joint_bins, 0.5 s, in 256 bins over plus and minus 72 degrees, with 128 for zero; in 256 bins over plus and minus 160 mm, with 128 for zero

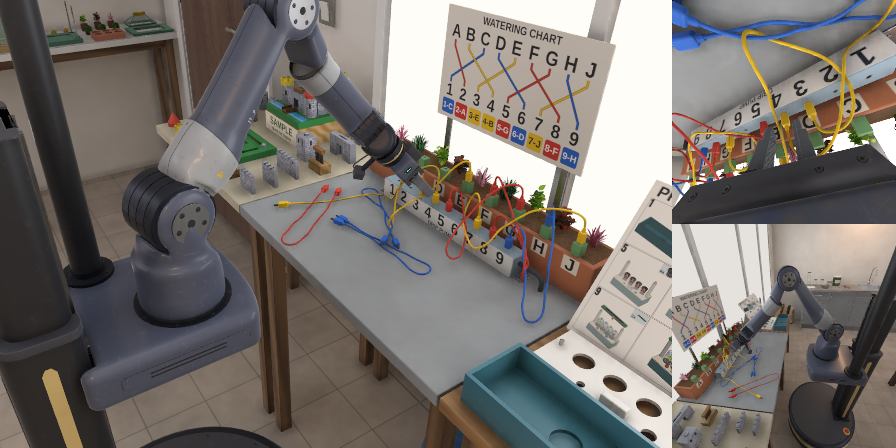R joints -12 47 89 -74 20 94, 653 57 917, 65 -19 -74, 27 96 -1, 26. Torso joints 518. Base. Camera -159 -787 1532, 48 70 -53, 83 -55 1

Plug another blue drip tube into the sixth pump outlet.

128 121 114 210 163 37 60 128 128 128 128
